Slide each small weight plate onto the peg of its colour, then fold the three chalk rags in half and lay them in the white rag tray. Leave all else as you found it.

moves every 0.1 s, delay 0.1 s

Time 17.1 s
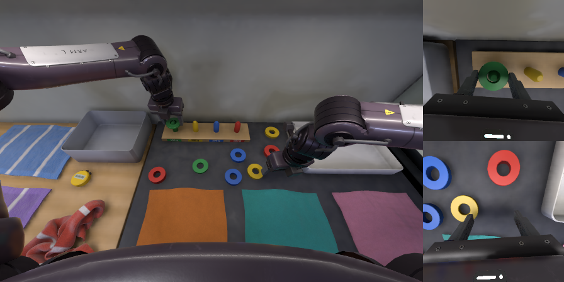C552 R556625313498599517599500514080e620533271 L460617362501598517600500492059e410529298 E500552

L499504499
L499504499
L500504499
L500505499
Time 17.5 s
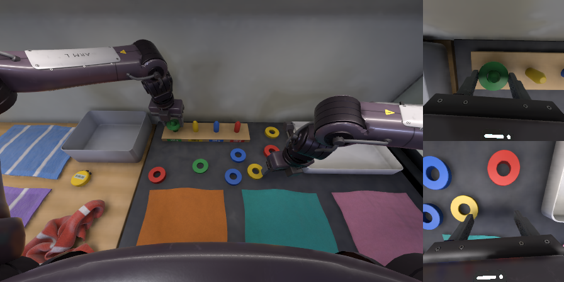C552 R556625313498599517599500514080e620533271 L460619363502598517600500492059e410531299 E500552

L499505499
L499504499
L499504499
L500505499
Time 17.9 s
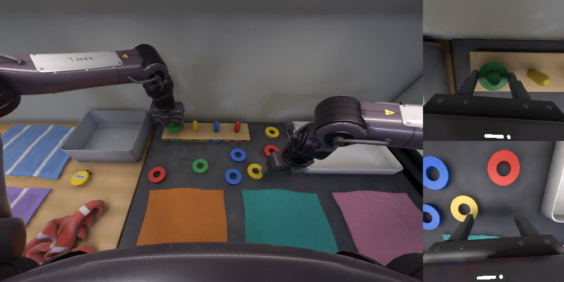C552 R556625313498599517599500514080e620533271 L460622363502598517600500492059e410532299 E500552

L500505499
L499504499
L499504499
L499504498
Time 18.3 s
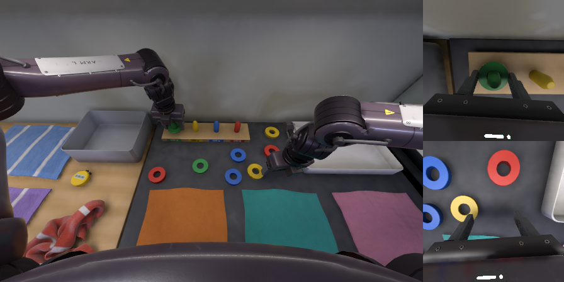C552 R556625313498599517599500514080e620533271 L460624363502598517600500492059e410533300 E500552

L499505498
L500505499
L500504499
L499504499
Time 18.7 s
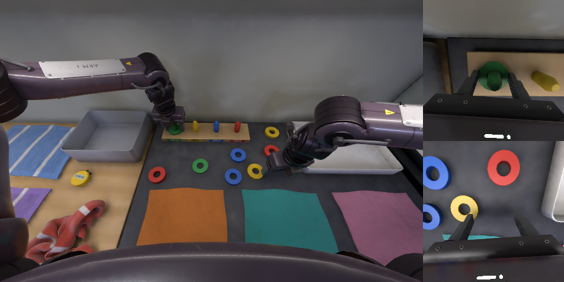C552 R556625313498599517599500514080e620533271 L460626363502598517600500492059e410535300 E500552

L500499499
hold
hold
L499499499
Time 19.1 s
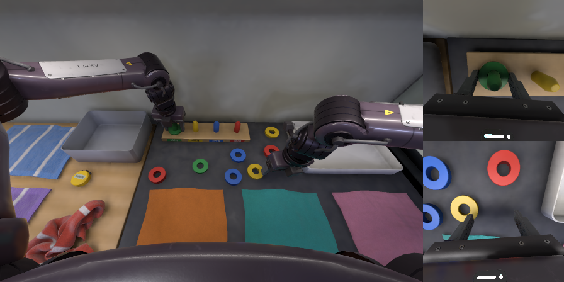C552 R556625313498599517599500514080e620533271 L461626363501598517600500492059e410535300 E500552

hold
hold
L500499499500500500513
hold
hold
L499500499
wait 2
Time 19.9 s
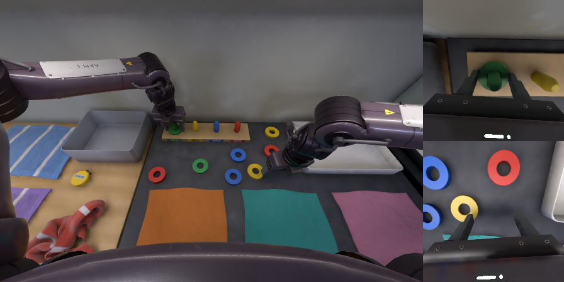C552 R556625313498599517599500514080e620533271 L461626363502598517600500492067e410535300 E500552

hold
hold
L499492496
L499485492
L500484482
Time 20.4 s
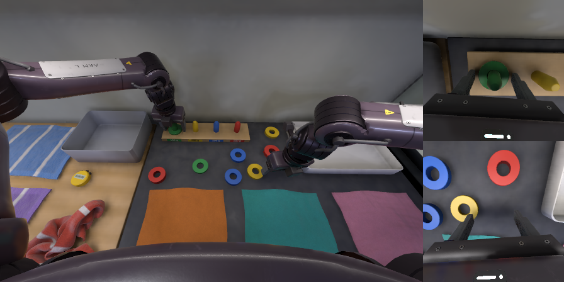C552 R556625313498599517599500514080e620533271 L460625362501599517600500492072e409534300 E500552

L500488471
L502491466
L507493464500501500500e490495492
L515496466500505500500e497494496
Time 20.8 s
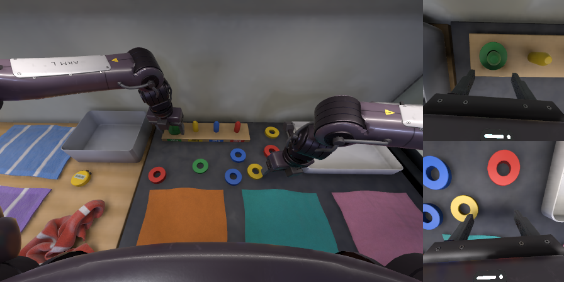C552 R556625313498599517599500514080e620533271 L461620352502598518600500492072e404532296 E500552

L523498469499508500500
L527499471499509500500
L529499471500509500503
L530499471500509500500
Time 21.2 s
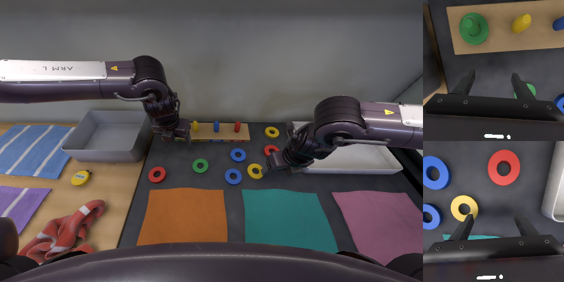C552 R556625313498599517599500514080e620533271 L470619338503598517598500482072e404530295 E500552

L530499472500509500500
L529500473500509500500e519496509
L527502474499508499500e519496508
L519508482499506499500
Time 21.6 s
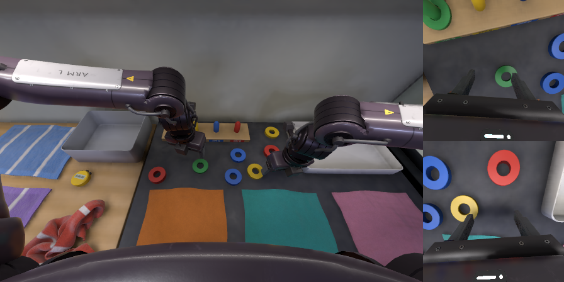C552 R556625313498599517599500514080e620533271 L484619326505598517595500468072e411529299 E500552

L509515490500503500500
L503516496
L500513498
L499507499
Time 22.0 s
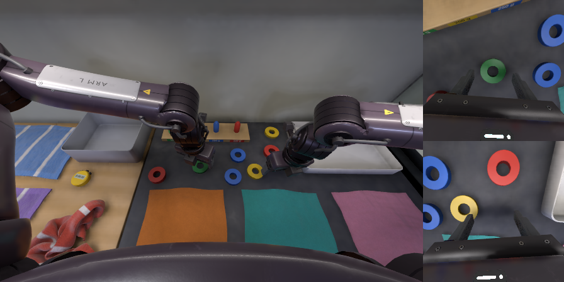C552 R556625313498599517599500514080e620533271 L489624321506599516593500463075e416531302 E500552

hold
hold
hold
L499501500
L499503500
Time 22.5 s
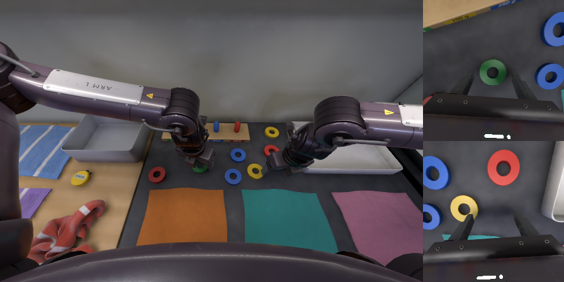C552 R556625313498599517599500514080e620533271 L489626321506599516593500463075e416532303 E500552

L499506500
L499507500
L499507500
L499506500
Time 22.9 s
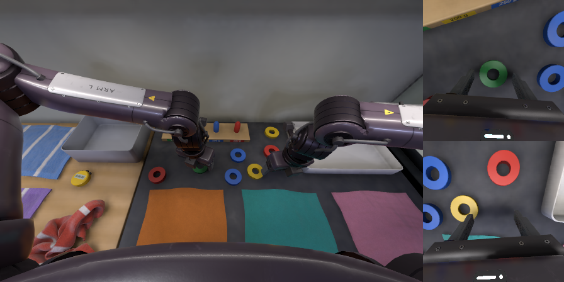C552 R556625313498599517599500514080e620533271 L489629321506599516593500463075e417533303 E500552

L499505499
L499503499
hold
hold
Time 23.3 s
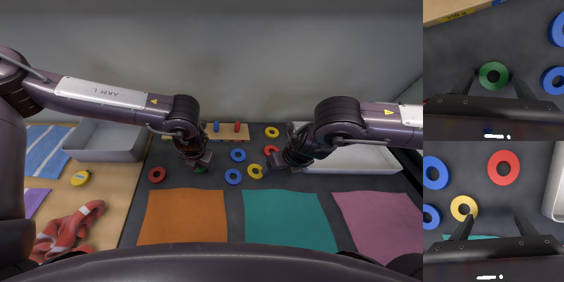C552 R556625313498599517599500514080e620533271 L489631321506599516593500463075e417535304 E500552

L500499499500500500476
hold
hold
hold
L499500499
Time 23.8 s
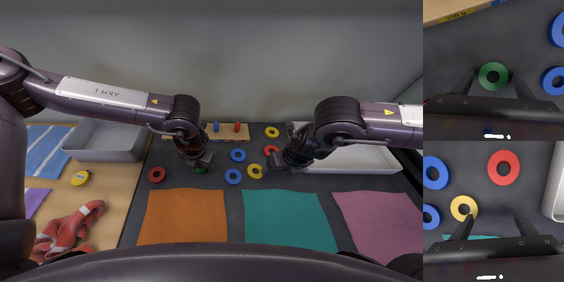C552 R556625313498599517599500514080e620533271 L489631321506599516593500463075e417535304 E500552

hold
hold
hold
hold
L499500499500500500490
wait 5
L498492500
L498484501
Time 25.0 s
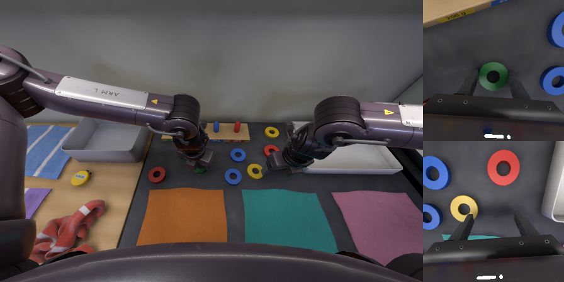C552 R556625313498599517599500514080e620533271 L489631321506599516593500463059e417535304 E500552

L498474502e495485494
L497468502e494482492
L496465504e492483491
L494468507e493487492
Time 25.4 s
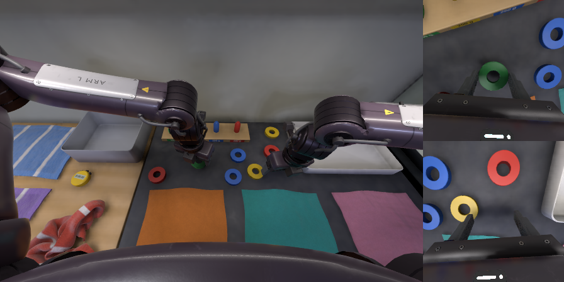C552 R556625313498599517599500514080e620533271 L488621322506599516593500463059e415529301 E500552

L490475513500498500500e492489492
L486483518500495500500e494488492
L482490524501493500500e495488492
L480495528501492500500e495495495
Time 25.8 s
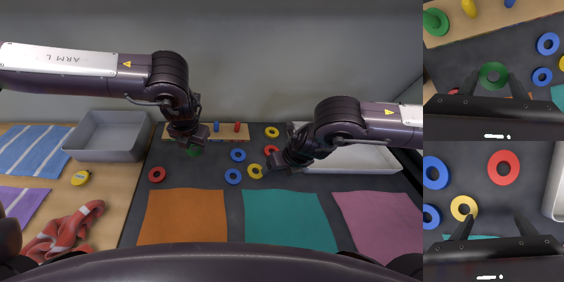C552 R556625313498599517599500514080e620533271 L484610328506599516594500467059e412523297 E500552

L479498529500492500500e495501498
L477499530500492500500e496503499
L477499531501492500500e498503500
L478499530501492500500e500503502
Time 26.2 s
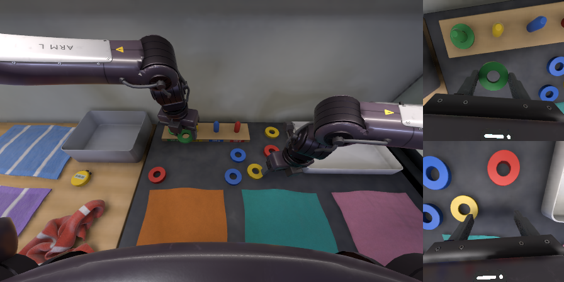C552 R556625313498599517599500514080e620533271 L475609341504599517598500478059e409522295 E500552

L478499530501492500500e502503503
L479501529501493500500
L482503525500495500500
L485505520
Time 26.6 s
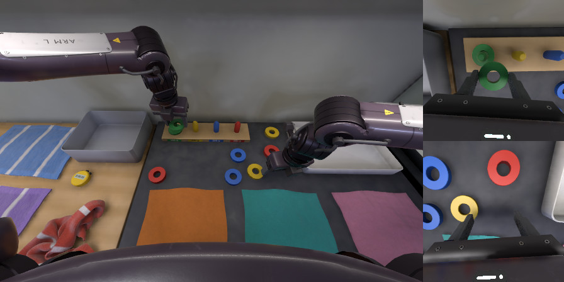C552 R556625313498599517599500514080e620533271 L466609355502598518599500490059e409524296 E500552

L489505514
L492504509
L496501504
hold
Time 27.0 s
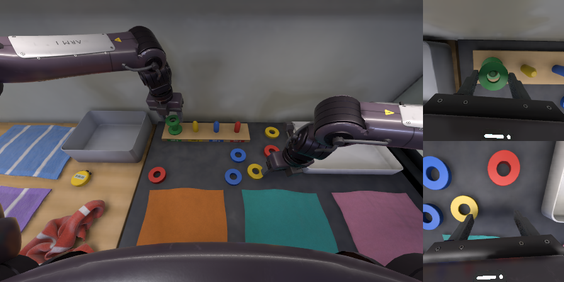C552 R556625313498599517599500514080e620533271 L461612362502599517600500492059e410526297 E500552

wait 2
L499499499
L499500499
L500502499
L500503499
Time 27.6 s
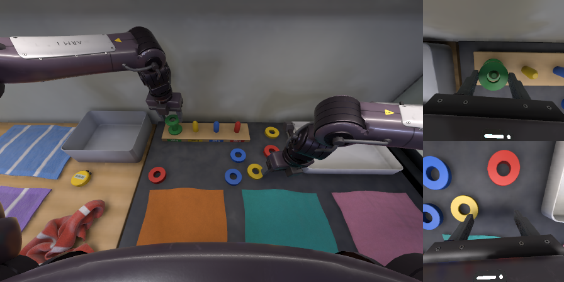C552 R556625313498599517599500514080e620533271 L460612363502598517600500492059e410526297 E500552

L500504498
L500505498
L500505499
L499505499
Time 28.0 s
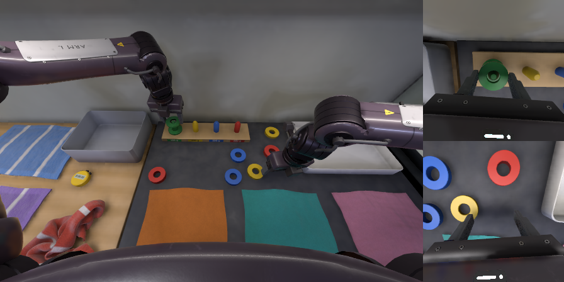C552 R556625313498599517599500514080e620533271 L461615363501598517600500492059e410527298 E500552

L499504498
L500504498
L500504499
L500504499
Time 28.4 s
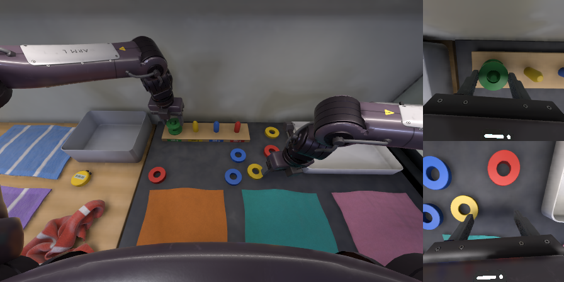C552 R556625313498599517599500514080e620533271 L461617363502598517600500492059e410528298 E500552

L499504499
L499505499
L499505499e503501502
L500504499e504500502
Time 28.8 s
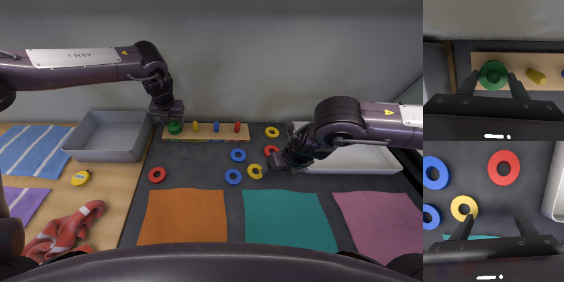C552 R556625313498599517599500514080e620533271 L460620363502598517600500492059e410530299 E500552

L500504499
L500505498
L499504499
L499504499
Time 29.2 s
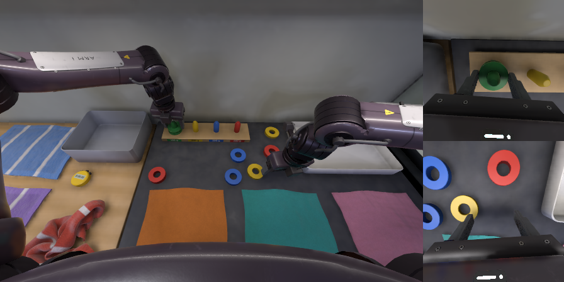C552 R556625313498599517599500514080e620533271 L461622363502598517600500492059e411530299 E500552

L500504499
L500504499
L500504499
L499504499
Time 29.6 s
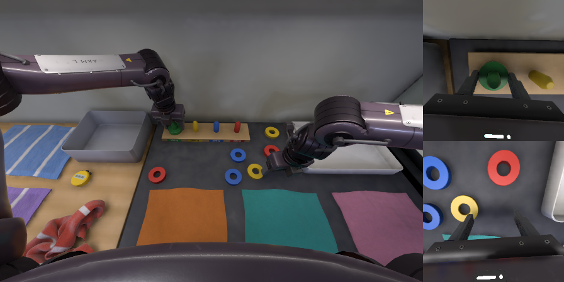C552 R556625313498599517599500514080e620533271 L461624363501598517600500492059e411531300 E500552

hold
L499499499
hold
hold
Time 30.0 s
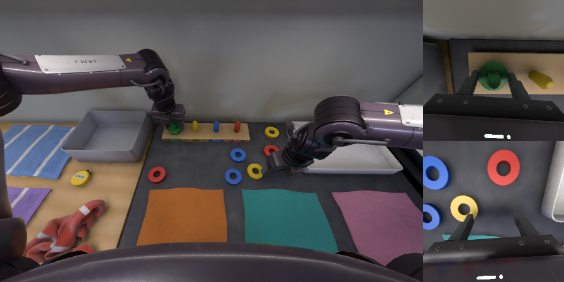C552 R556625313498599517599500514080e620533271 L461624363502598517600500492059e411531300 E500552

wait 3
L500500498500500500513
hold
hold
L499500499
hold
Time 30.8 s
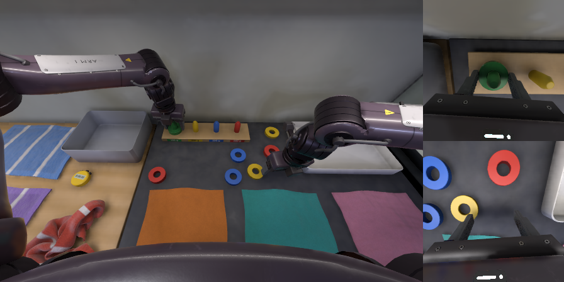C552 R556625313498599517599500514080e620533271 L461624363501598517600500492059e411531300 E500552

hold
hold
hold
L500492497
L500485493
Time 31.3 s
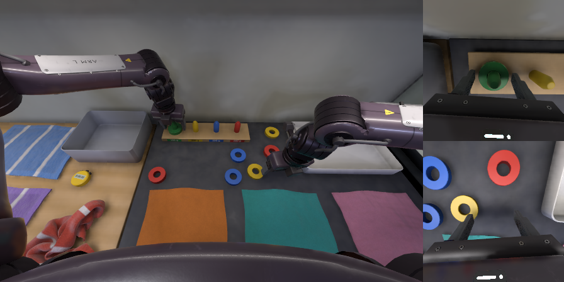C552 R556625313498599517599500514080e620533271 L461624363501598517600500492072e411531300 E500552

L499484483
L499486473
L499490465
L497494462e483495487
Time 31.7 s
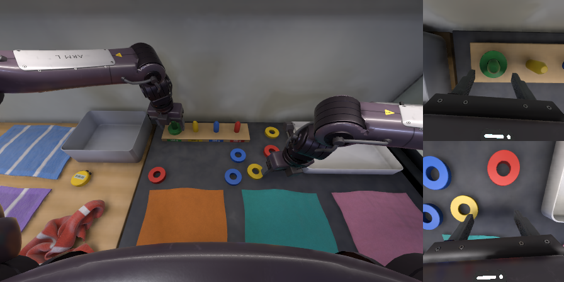C552 R556625313498599517599500514080e620533271 L461618356501598517600500492072e406529296 E500552

L495497461500503500500e481496485
L493498461500506500503e479499483
L491500461500507500500e479502482
L490500461500507500500e479503481
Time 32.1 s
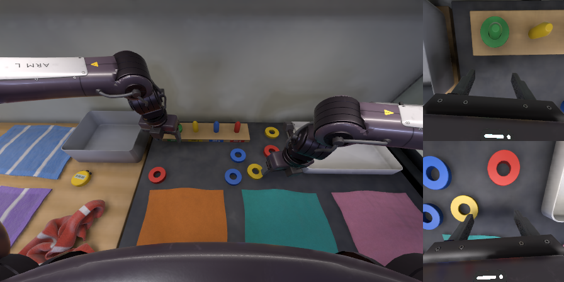C552 R556626313498599517599500514080e620533271 L459616339502598518599500487072e397527289 E500552

L490501461499507500500e479504481
L490501461499507500500e480505480
L490501462500507500500e481506479
L490503464500506500500e483507480
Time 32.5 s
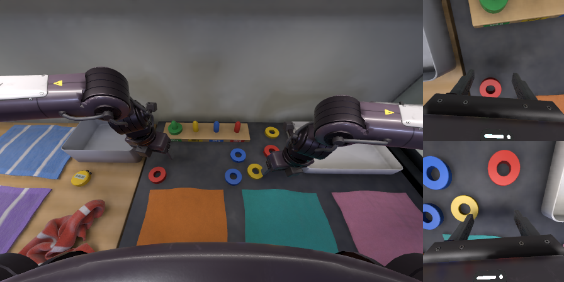C552 R556625313498599517599500514080e620533271 L455617322504598517597500477075e388529280 E500552

L493509475499504500500
L497515487
L499516495500501500500
L500513498
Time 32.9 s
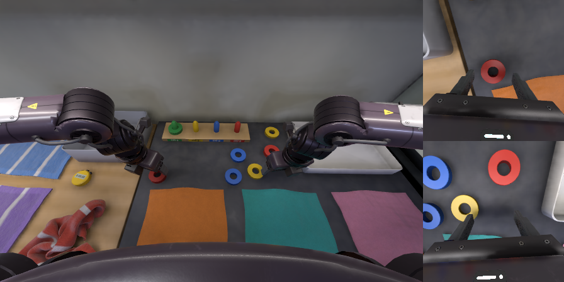C552 R556625314498599517599500514080e620533272 L452621312506598517596500470075e382533274 E500552

L500507499
hold
hold
hold
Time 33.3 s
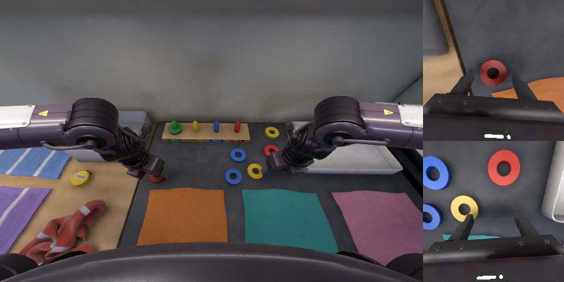C552 R556625314498599517599500514080e620533271 L452625311506598517595500470075e382534275 E500552

L500502500
L500505500
L500507500
L500509500499500501500
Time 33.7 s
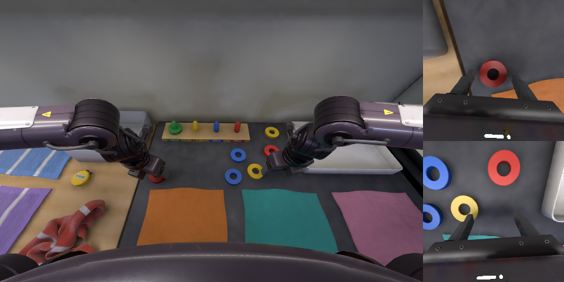C552 R556625314498599517599500514080e620533271 L452626311506598517595500470075e382535275 E500552

L500509500
L501508500
L500506500
L500503500
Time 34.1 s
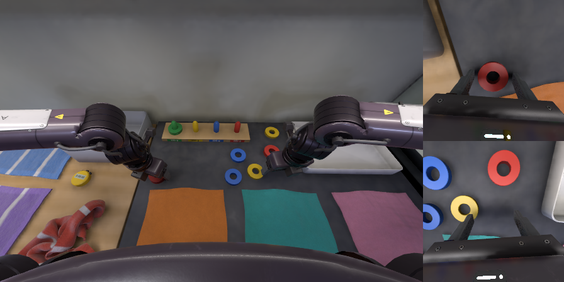C552 R556626314498599517599500514080e620533271 L452630312505599516595500470075e383536277 E500552

L500501499
hold
hold
L500500499500500500477
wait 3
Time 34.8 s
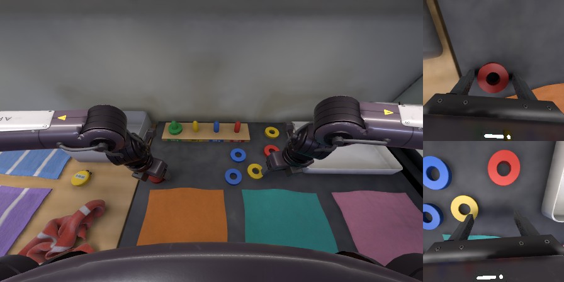C552 R556625314498599517599500514080e620533271 L452631312505599516595500470075e384537278 E500552

hold
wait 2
L500499499500500500492
hold
hold
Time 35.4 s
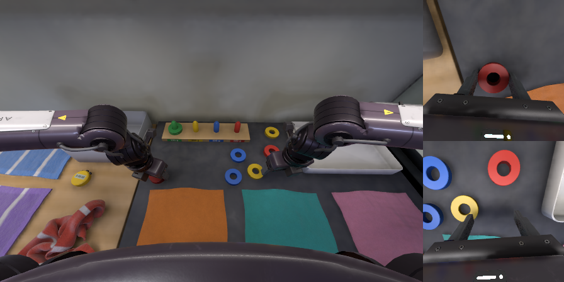C552 R556625313498599517599500514080e620533271 L452631312505599516595500470059e384536278 E500552

L500491500
L501482500
L503472501e501486496
L504465501e502483495
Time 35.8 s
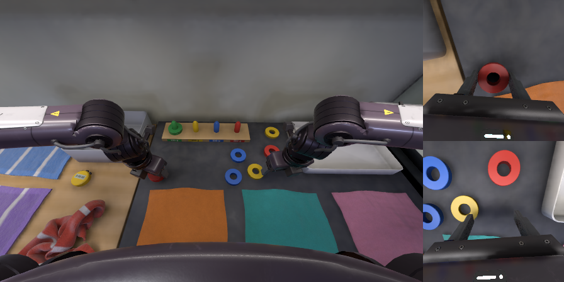C552 R556625313498599517599500514080e620533271 L452626312505599516595500470059e384535277 E500552

L507464503e505483498
L510468506e509484504
L516475511e515485512
L523483515e521486519
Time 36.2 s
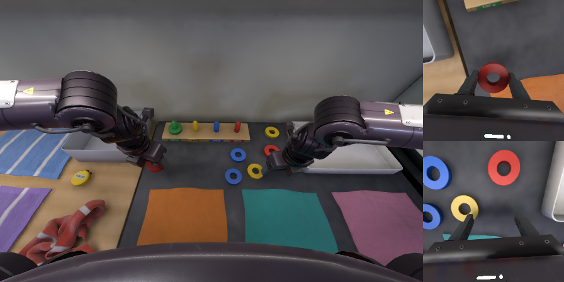C552 R556625314498599517599500514080e620533271 L456612315505599516595500470059e386528276 E500552

L528491518501499500500e527488524
L532497520e530490526
L534498521e533494526
L533499521500499499500e533496524
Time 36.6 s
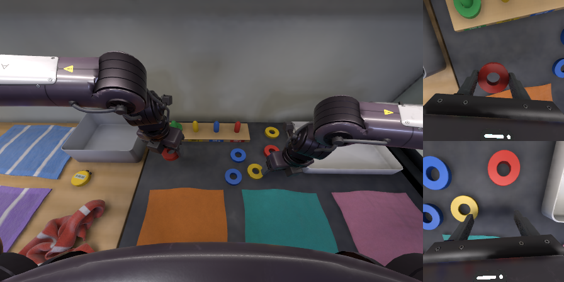C552 R556625313498599517599500514080e620533271 L469609323504599516596501471059e397522286 E500552

L533499521e533496521
L533498521
L532498521501499500500
L532498521
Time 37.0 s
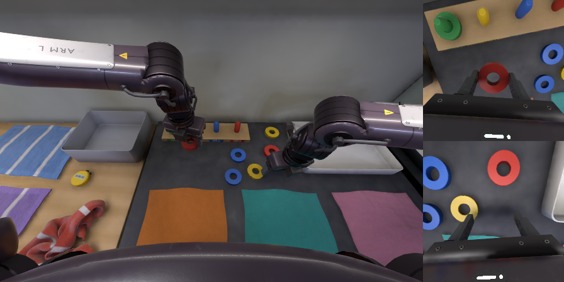C552 R556625313498599517599500514080e620533271 L484609333505599516596500472059e412520296 E500552

L532498521
L533498521
L533499521501499500500e538503510
L532498521e539502507
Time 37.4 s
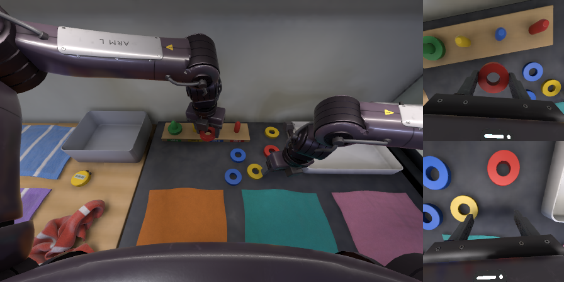C552 R556625313498599517599500514080e620533271 L499609343504599516596500473059e428521302 E500552

L532498521500499499500e539504505
L532498521e540506504
L532499521e543508502
L531499521501499500500e544510499
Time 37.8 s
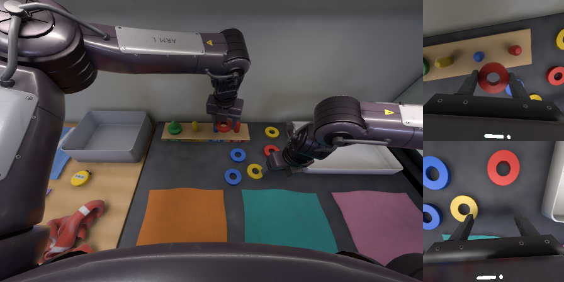C552 R556625313498599517599500514080e619533271 L513609353504599516597500474059e445523305 E500552

L526502518e540512498
L521504514e534513497
L515505510e526513497
L510503506e519510497
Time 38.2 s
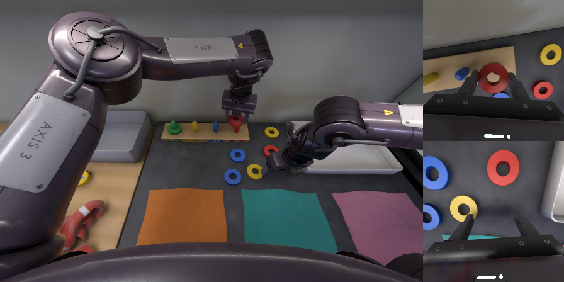C552 R555626313498599517599500514080e619533271 L524611361504599516597500475059e462528304 E500552

L504500503e511506498
Le505503499
hold
hold
hold
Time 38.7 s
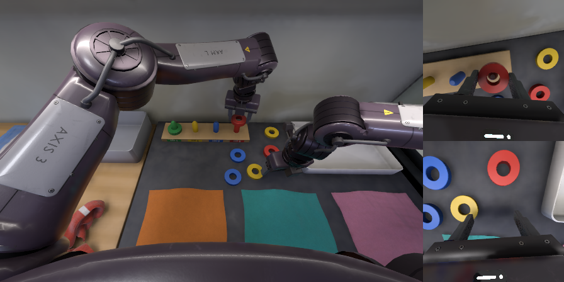C552 R555626313498599517599500514080e619533271 L527612363504598517597500475059e467530303 E500552

hold
L498498498
hold
L498498498
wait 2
L499499498
L499501498
L498503498
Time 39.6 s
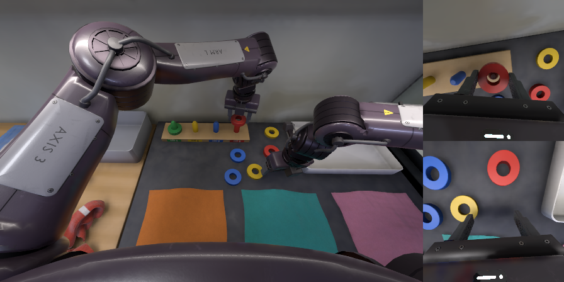C552 R555626313498599517599500514080e619533271 L526612362504598517597500475059e466530303 E500552

L498504498
L498504498
L499504498
L499503498
